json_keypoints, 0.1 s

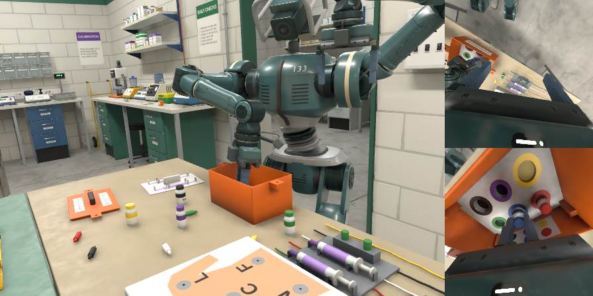R 465 34 60, 13 -12 -99, 65 76 -1, 22. L 321 265 333, 0 0 -100, 0 100 0, 110. Base. Camera 1174 509 383, -78 -58 -24, -58 81 -7
{"right": {"points": [449.5, 48.1, 177.7, 451.1, 18.2, 59.6, 478.3, 49.8, 59.4]}, "left": {"points": [321.2, 265.1, 453.4, 321.3, 330.1, 333.4, 321.3, 200.1, 333.4]}, "base": [0.0, 0.0, 0.000]}

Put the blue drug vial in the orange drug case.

{"right": {"points": [449.6, 48.1, 176.7, 447.8, 14.5, 58.7, 481.6, 53.6, 58.3]}, "left": {"points": [321.3, 265.1, 453.4, 321.3, 330.1, 333.4, 321.4, 200.1, 333.4]}}
